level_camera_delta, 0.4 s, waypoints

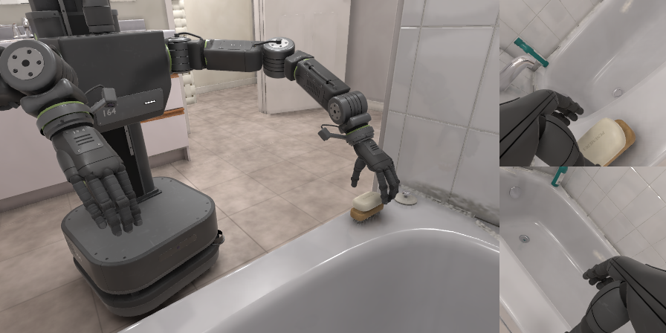R -200 228 361, 0 100 0, 73 0 -69, 81, tips 13 -10 103, 18 89 104, 3 90 105, -11 90 102, -24 88 86. L 258 378 619, 0 100 -1, -52 1 85, 77, tips 13 5 104, 18 -85 105, 4 -84 105, -11 -84 102, -23 -80 90. Camera 453, -2 44 90, 100 6 0

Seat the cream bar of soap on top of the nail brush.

R500500500500500500500 L467420510501499501504t500506500i500497499m500494500r500494500l500493497
